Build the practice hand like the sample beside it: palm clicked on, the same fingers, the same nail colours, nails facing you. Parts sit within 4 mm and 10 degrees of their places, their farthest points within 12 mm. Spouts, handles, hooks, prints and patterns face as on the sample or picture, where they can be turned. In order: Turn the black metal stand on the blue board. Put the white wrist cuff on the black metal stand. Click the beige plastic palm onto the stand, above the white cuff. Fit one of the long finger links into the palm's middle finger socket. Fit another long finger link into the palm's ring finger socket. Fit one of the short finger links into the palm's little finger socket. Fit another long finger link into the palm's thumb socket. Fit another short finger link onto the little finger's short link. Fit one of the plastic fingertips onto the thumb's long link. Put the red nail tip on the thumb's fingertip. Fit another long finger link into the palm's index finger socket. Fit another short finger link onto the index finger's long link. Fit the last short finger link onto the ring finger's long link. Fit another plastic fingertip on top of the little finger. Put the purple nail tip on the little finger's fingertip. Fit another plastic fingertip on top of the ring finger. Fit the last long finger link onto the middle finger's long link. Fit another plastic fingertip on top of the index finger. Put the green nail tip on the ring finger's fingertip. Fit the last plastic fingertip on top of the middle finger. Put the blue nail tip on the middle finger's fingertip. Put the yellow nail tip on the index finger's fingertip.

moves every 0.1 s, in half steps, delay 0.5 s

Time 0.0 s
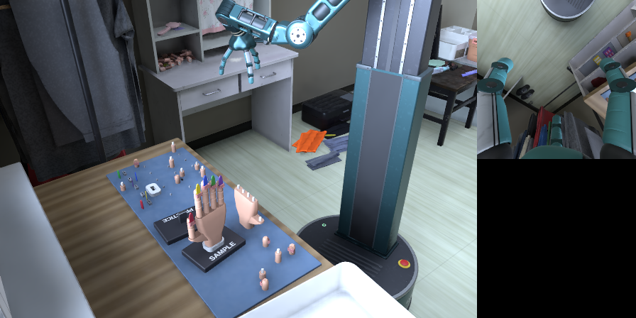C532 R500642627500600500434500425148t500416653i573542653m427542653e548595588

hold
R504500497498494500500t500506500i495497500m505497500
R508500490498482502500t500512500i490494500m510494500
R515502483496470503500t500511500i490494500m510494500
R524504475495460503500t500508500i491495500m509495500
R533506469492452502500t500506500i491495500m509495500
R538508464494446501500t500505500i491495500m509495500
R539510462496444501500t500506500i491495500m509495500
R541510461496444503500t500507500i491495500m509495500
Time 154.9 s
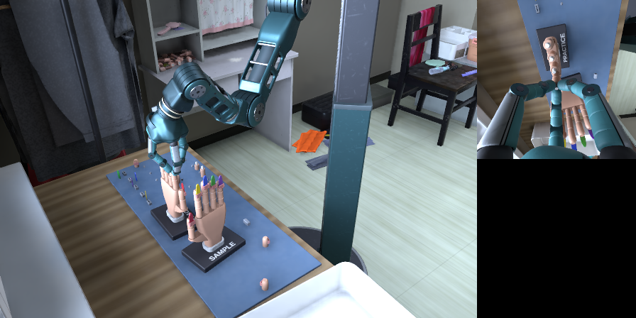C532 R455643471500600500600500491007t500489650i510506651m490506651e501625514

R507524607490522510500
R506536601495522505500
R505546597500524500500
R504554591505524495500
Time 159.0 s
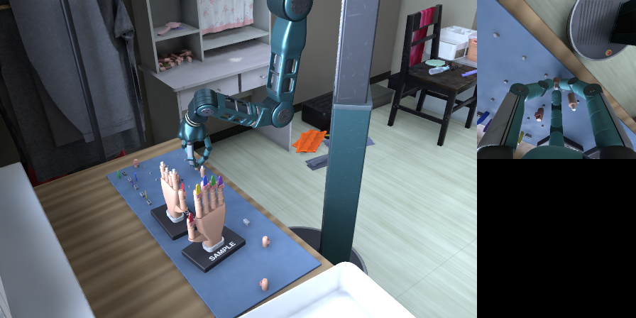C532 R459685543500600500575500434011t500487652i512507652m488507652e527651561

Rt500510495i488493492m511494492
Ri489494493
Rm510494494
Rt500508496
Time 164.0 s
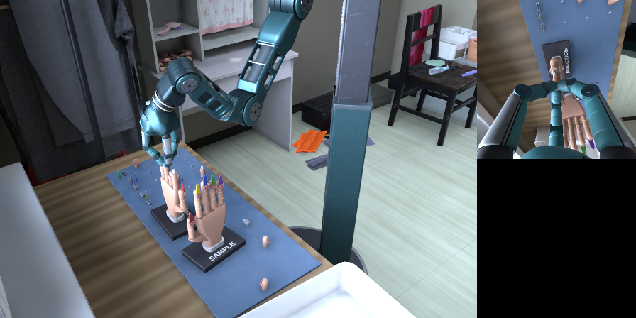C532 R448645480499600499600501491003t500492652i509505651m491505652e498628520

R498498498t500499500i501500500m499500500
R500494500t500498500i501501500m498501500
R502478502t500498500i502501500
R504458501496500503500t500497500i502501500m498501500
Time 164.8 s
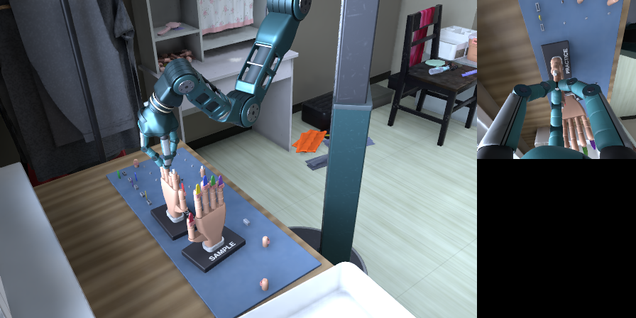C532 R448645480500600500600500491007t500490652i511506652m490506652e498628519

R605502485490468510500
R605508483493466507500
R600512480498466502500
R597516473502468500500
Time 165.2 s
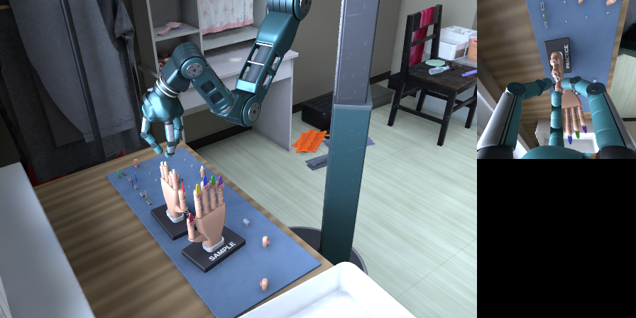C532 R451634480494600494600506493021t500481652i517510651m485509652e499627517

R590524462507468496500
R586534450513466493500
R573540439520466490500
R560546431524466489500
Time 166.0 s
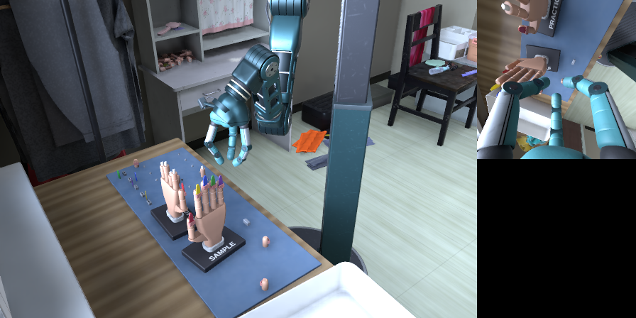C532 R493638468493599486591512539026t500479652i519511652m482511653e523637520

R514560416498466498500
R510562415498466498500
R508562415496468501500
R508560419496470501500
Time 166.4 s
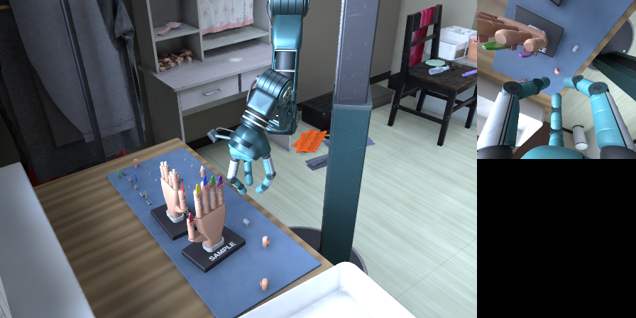C532 R504649452500600500578500562026t500479652i519511652m482511653e526633513

R507552433496474501500
R504542448496480499500
R501534465498488498500
R500526478498494500500
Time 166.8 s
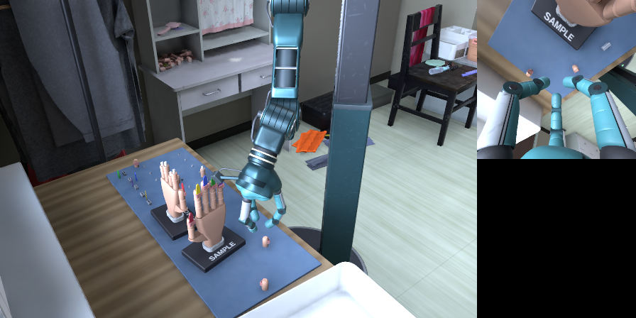C532 R507662434500600502560499580026t500478652i519511652m482511653e527629508

R500520488
R499514496
hold
R498502500
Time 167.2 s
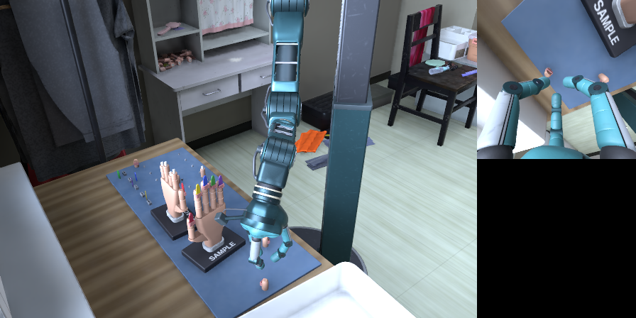C532 R510674420500600501544499590026t500478652i519511652m482511653e526621500

hold
hold
R500500500
hold
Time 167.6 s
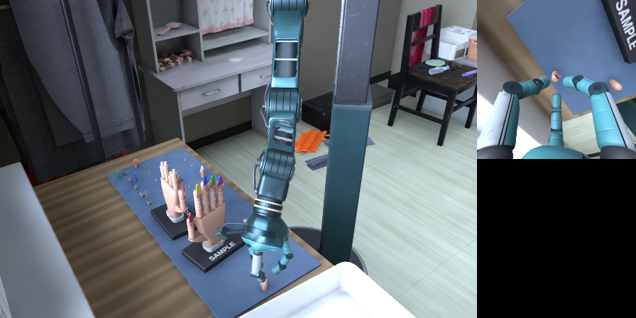C532 R510679416500600500541500591026t500478652i519511652m482511653e526618498

hold
R500514500
R500526498
R498530498
R498528498
R500522500
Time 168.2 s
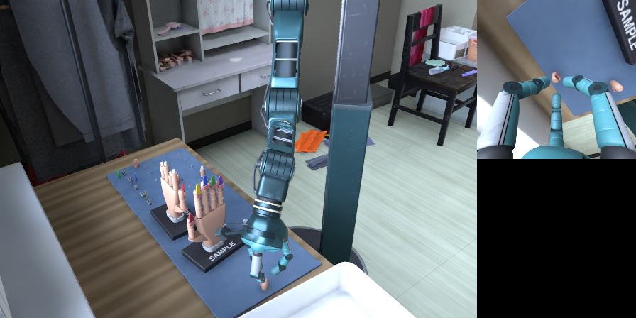C532 R509679416500600500541500591026t500478652i519511652m482511653e526617498

R500512500
R500506500
hold
hold
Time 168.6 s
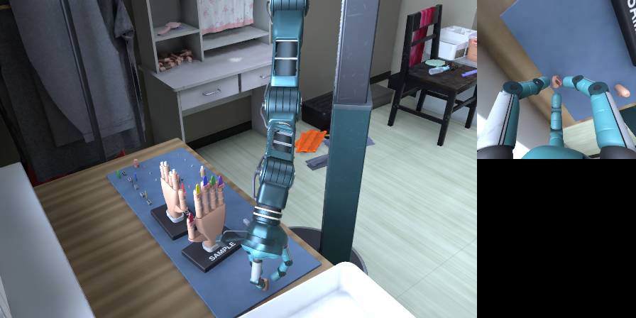C532 R509684416500600500541500591026t500478652i519511652m482511653e526616497

hold
hold
Rt500504500i496498500m505497500
hold
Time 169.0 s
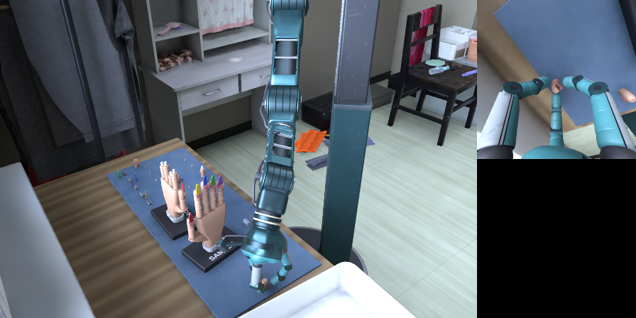C532 R509687416500600500541500591026t500478652i519511652m482511653e526615496

Rt500505500i496497500m505497500
Rt500504500i495497500m505497500
Rt500504500m505497500
Rt500501500i499499499m501499499
Rt500504498i494497496m506496496
Rt500508496i489494494m511494493
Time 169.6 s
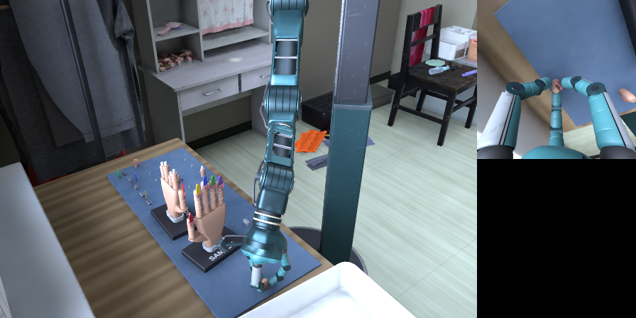C532 R509687416500600500541500591019t500482652i516509653m485508653e525615496

Rt500511494i486492492m514492491
Rt500510495
Rm513492492
hold
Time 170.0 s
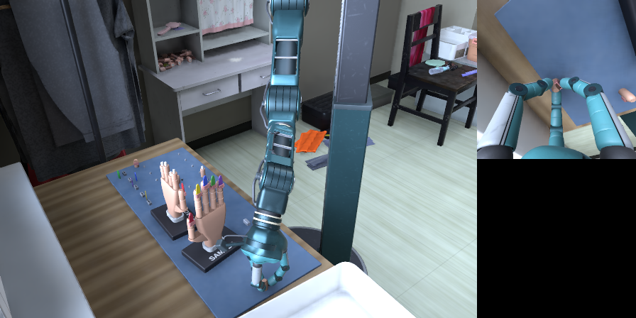C532 R509687416500600500541500591014t500484653i514508653m487507653e525615496

hold
R500496500
R500484500e500488502
R500470502e500472502
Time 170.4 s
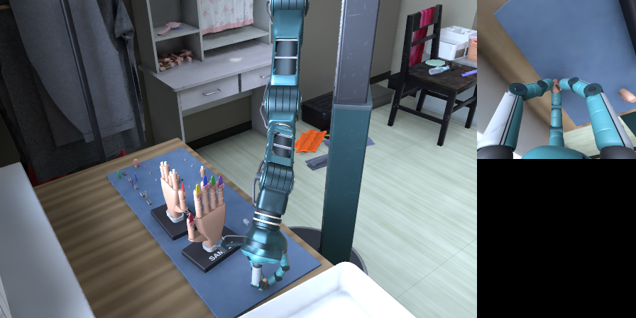C532 R509687416500600500541500591011t500486652i512507652m489506652e525615496

R500458502e500462502
R500452502e501464504
R500454500e500464502
R500460500e500464502
R500466500e500462500
R500464500e500464502
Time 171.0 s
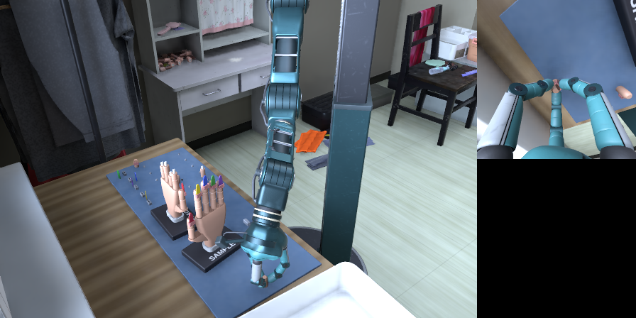C532 R509683416500600500541500591011t500486652i512507652m489506652e526612496

R500462500e500464502
R500464502e500464502
R500464502e500462502
R500464500e500460500
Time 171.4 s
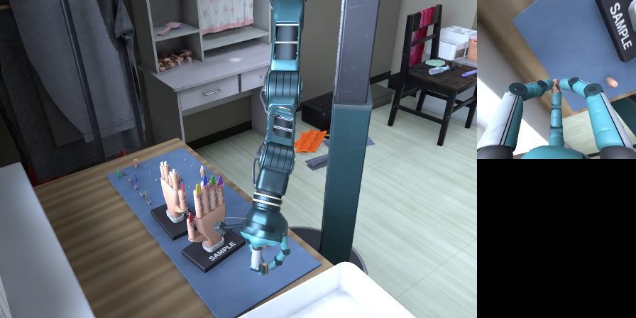C532 R509673416500600500541500591011t500486652i512507652m489506652e526603496

R500468500e500460498
R500480500e500462498
Ri488492493m512492493e500478498
hold
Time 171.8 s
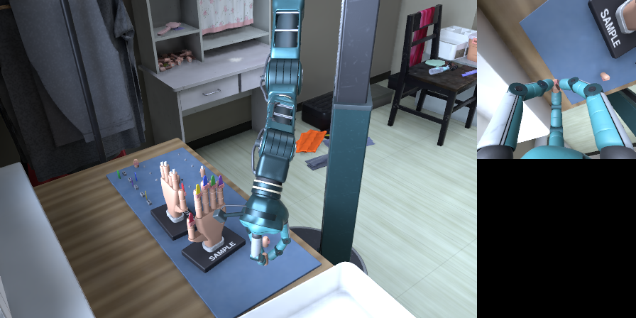C532 R509666416500600500541500591011t500486652i512507652m489506652e526597497

hold
hold
hold
R490484502t500512494i485491491m515491491
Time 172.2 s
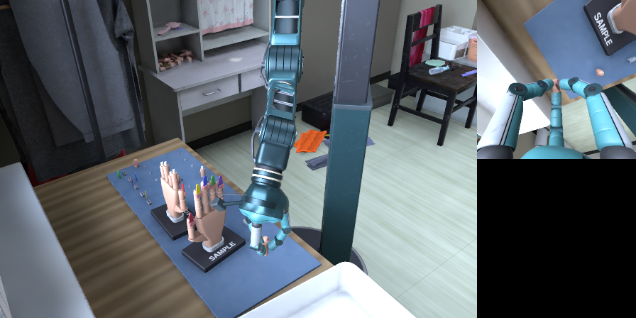C532 R509659416500600500541500591011t500486652i512507652m489506652e526587496

R474470505500502500500t500519489i477486484m523486484
R449464512500508500500t500520488i475485482m525485482
R424462517500518500500t500520488i475485482m525485482
R408458520500532500500t500520488m525485481
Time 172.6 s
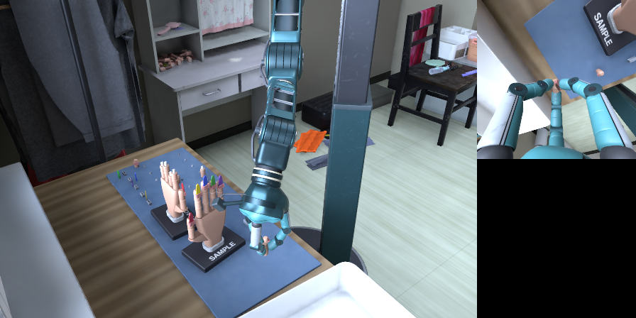C532 R509659416500600500541500591011t500486652i512507652m489507652e526588496

R398458522500546500500m525485481
R396458523500554500500
R399460526500554500500
R401460536500554500500
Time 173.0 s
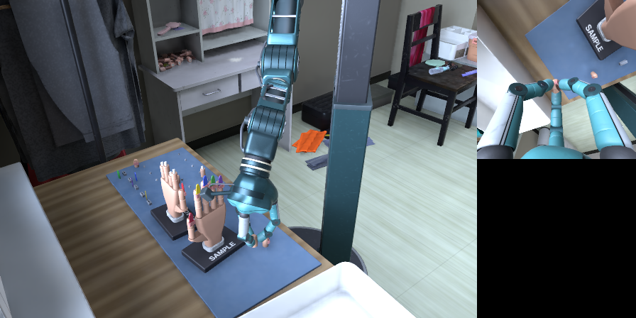C532 R499652418500600500547500588010t500486651i512507651m489506652e521590498

R405464547502556502500
R412466560500556502500
R423472572500554500500
R436478588502554500500
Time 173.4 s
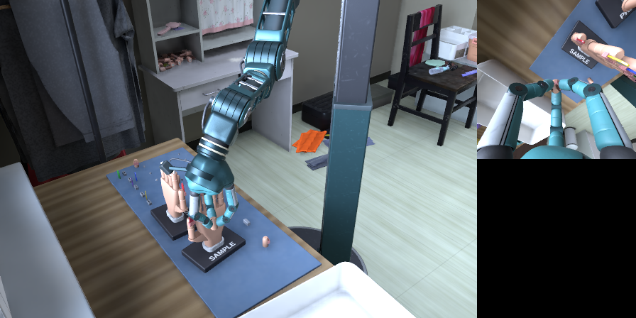C532 R480644423500600500573500568010t500486651i512507651m489506652e514587498

R450484598502554500500
R464490605502554500500
R475494609502554502500
R481500610502554502500
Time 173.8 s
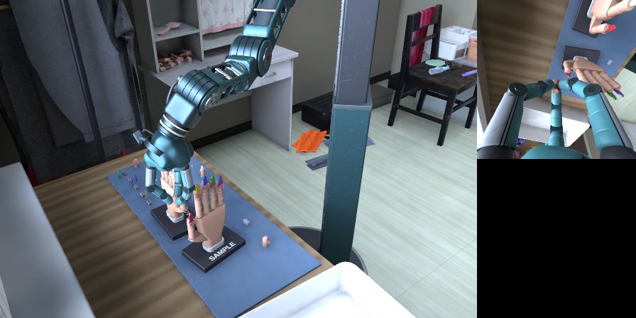C532 R460637434500600499594500533010t500486651i512507651m489506652e505584499

R485504609502552500500
R487506600502546498500
R489510586502540498500
R492520561502528500500
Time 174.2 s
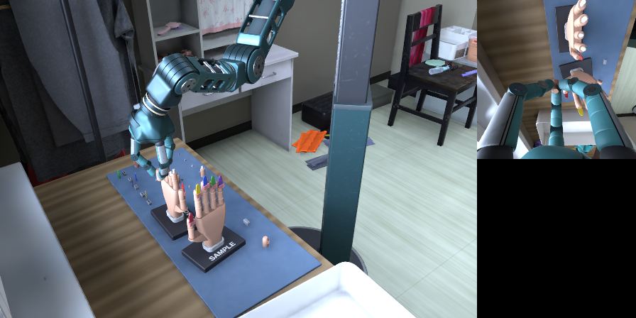C532 R449633458500600499599500487010t500486651i512507651m489506652e501594510

R495526538502516500500i476485482m525484482
R500524518502508500500
R499516504i476485482m525484482
R500508500502500500500i476485482m525484481
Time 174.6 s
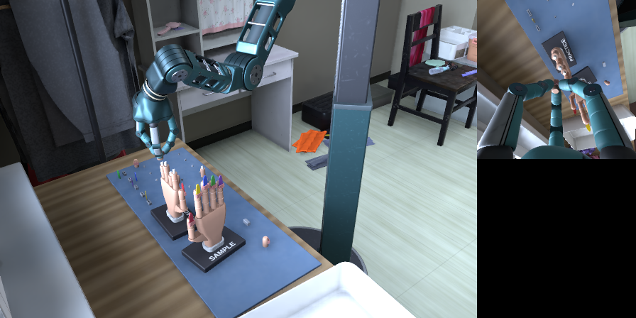C532 R447634478500600499590500457010t500486651i512507651m489506652e500600518

Ri476485482m525484481
Ri476485482m525484481
R500500500i476485482m525484481
Ri476485482m525484481
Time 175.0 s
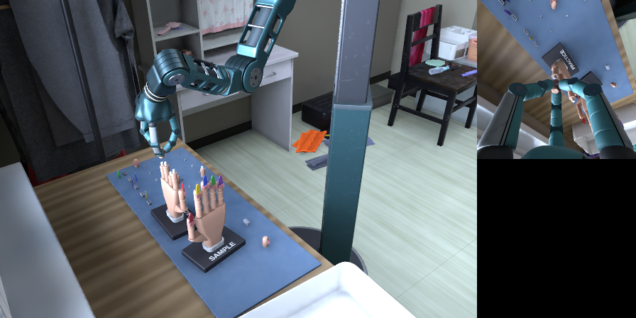C532 R446639485500600499584500446010t500486651i512507651m489506652e500604523

Ri476485482m525484481
Ri476485482m525484481
Ri476485482m525484481
Ri476485482m525484481
R498506500500498500500i476485482m525484481
R498512498500496500500i476485482m525484481
R498514500i476485482m525484481
R500512500i476485482m525484481
R500516500i476485482m525484481
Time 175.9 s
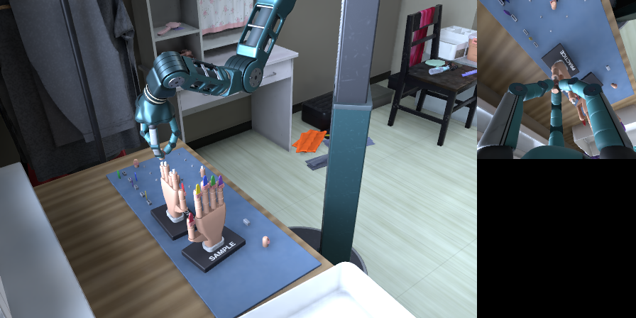C532 R446640485500600500585500447010t500486651i512507651m489506652e500604523

R500518500m525484482
R500512500m524484482
Ri476485483m525484482
R500506500i476485483m525484482
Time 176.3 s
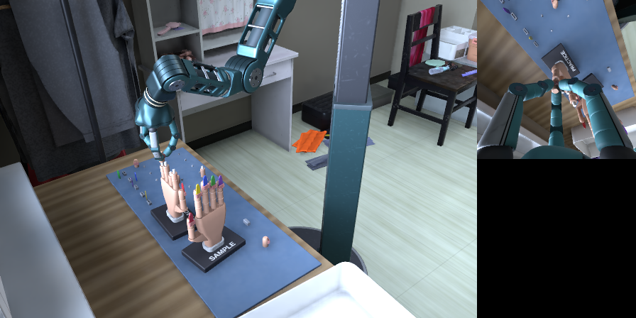C532 R445642485500600500585500448010t500486651i512507651m489506652e500604524

R500506500500500500500i476485483m525484482
Rm525484481
Rm525484481
Ri476485483m524484482
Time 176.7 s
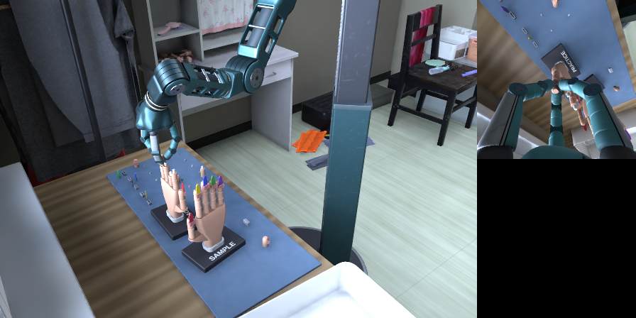C532 R445644485500600500585500448010t500486651i511507651m489506652e501605524

Ri476485483m524484482
Ri476485483m524484482
R500510502i476485483m525484481
R500516502i476485483m524484481
R500520500i476485483m524484481
R502520502i476485483m524484482
R502520502i476485483m524484482
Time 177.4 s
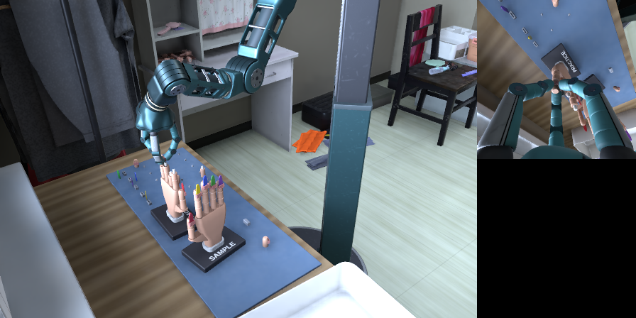C532 R445644485500600500585500448010t500486651i511507651m489506652e501605524

Rm524484482
Rm524484482
Rt500519489i475485482m526485481
hold
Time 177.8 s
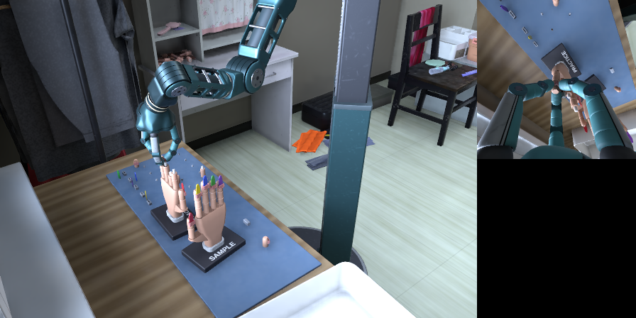C532 R445645485499600499585500448010t500486651i512507651m489506651e501605524

hold
R500508500t500510495i486492492m514492492
R500498500t500501500i499500500m501500500
R500498500t500499500i501500500m499500500
R500496500t500499500i501501500m499501500
R500478502t500499499i501501499m499501499
R498458502t500499499
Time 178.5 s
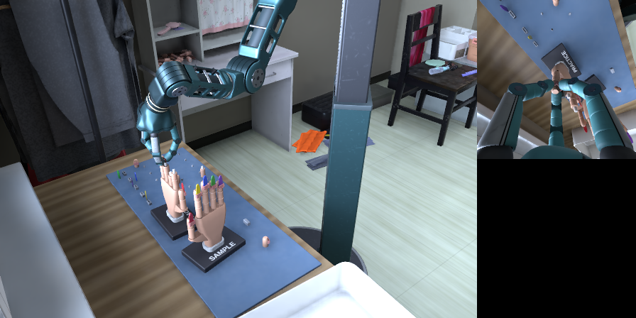C532 R445645485499600499585501448010t500486651i511507651m489506651e501605525

R485448515500496500500
R467454531500492500500t500499501i502501501m497502501
R445484554500488500500t500498501i502501501
R430516571500486500500t500498501i502501501
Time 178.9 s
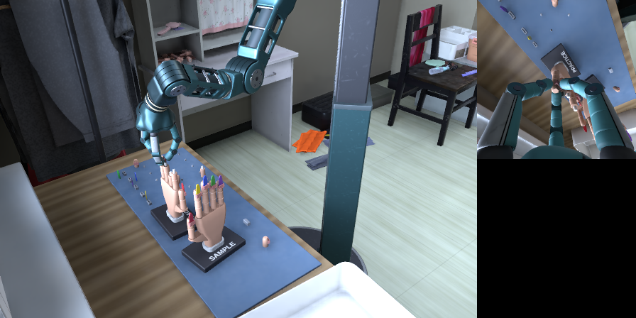C532 R445644485500600500585500448015t500484652i514508652m487508652e501605524

R429544573500484500500
R434562568500484500500m499501500
R442574558500484500500
R447584553500484502500
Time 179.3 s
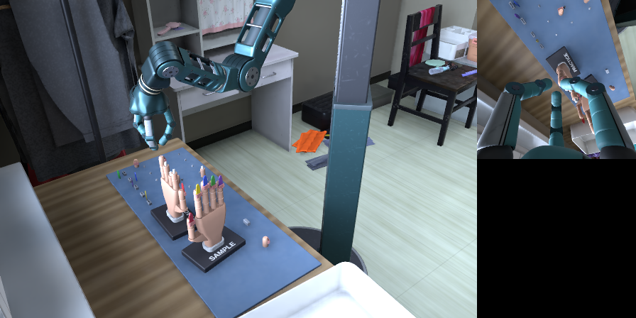C532 R441634489500600500588500452018t500483651i515509652m486508652e498604524

R451590549500486502500
R454592546498486502500
R461586538498486502500
R468576533500488500500
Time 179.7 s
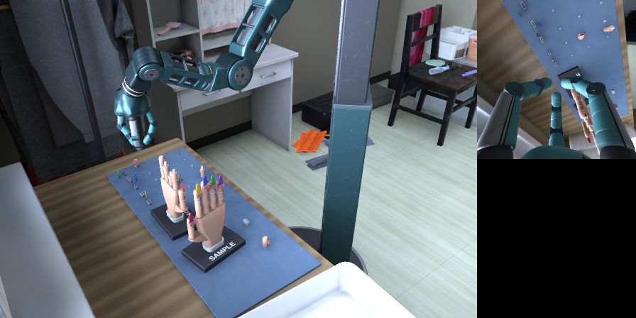C532 R426645505501600500593499462021t500481652i516509652m484509652e493606534

R478560523500492502500
R484548513498494502500
R493532507
R498518502
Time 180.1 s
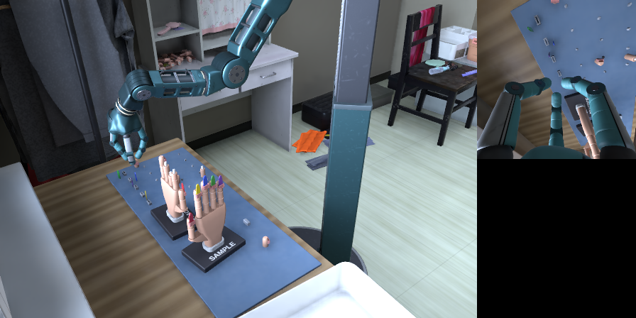C532 R415664515500600500596500473021t500481652i516509652m483510652e491607541

hold
R500502500
hold
hold
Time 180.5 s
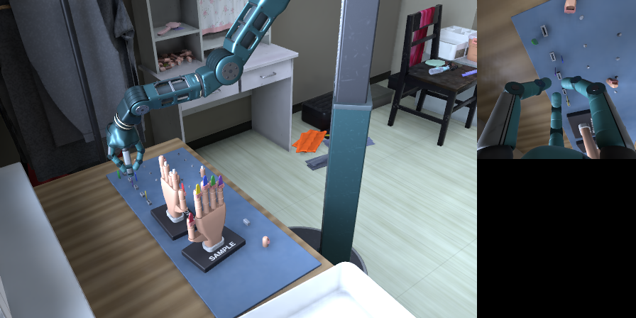C532 R411676520501600500598499478021t500481652i516509652m483510652e487605543

hold
R498512498502502500500t500504500i497498500m503498500
R498526498502504500500t500502499i496498498m504498498
R498530498500504500500t500501500i499499500m501499500
R500528500i499500500m501499500
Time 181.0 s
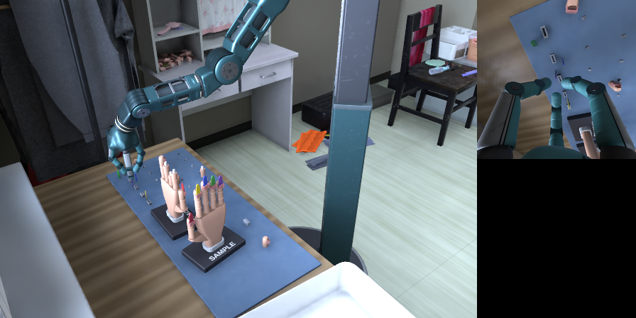C532 R411678520500600500598500478021t500481652i516509652m483510652e486605543

R498518500t500502499i498499499m503499499
R500512500t500499500i501500500m499500500
R500506500t500502500i497498499m502499499
Rt500501500
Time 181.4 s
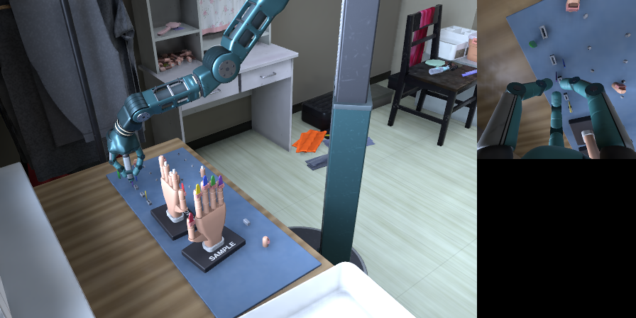C532 R410681520500600501597500477016t500484651i513508651m486508651e485603542

Ri498499499
Rt500499501i502501501m498501501
Rt500501500i499500500m501499500
Rt500500501i502501502m499501502
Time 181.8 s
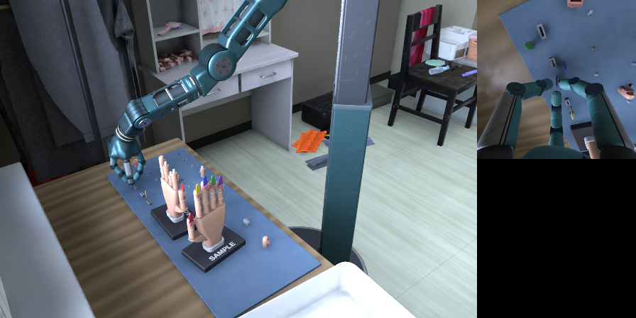C532 R410685520500600500597500476015t500484651i513508651m487508651e482601541

Rt500502500i499499500m502499500
Rt500499501i502501501m499501501
Rt500502500i499499500m502499500
Rt500505500i497498500m503498500
Ri497498500m504498500
Rt500505500i497498500m504498500
Rt500505500i497498500m504498500
Rt500505500i496498500m504498500
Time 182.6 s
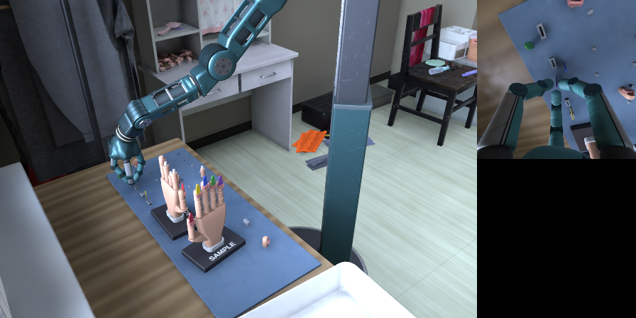C532 R410685520500600500597500476012t500485652i512507652m488507652e482601541

Rt500499500i501500500m504497500
Rt500503497i496498497m504498497
Rt500507496i492495495m508496495
Rt500510495i489494494m510494493
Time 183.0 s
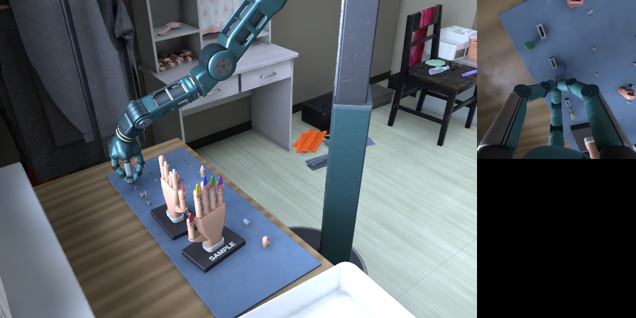C532 R410685520500600500597500476003t500491653i509505652m492505652e482601541

Rm508495495
Rt500507496i491495495m505497496
Rt500506497i493496496m503498498
hold
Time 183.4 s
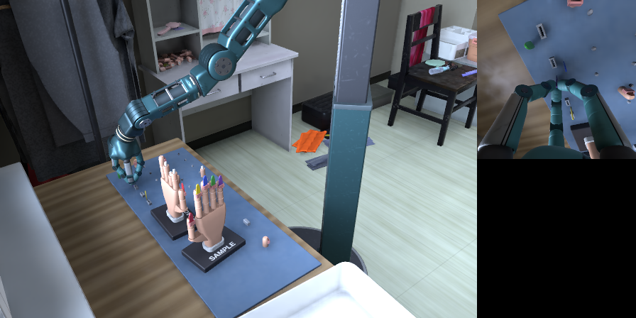C532 R410685520500600500597500476000t500491652i509505652m494504652e482601541

hold
R500486500
R500470500
R505452495500498500500
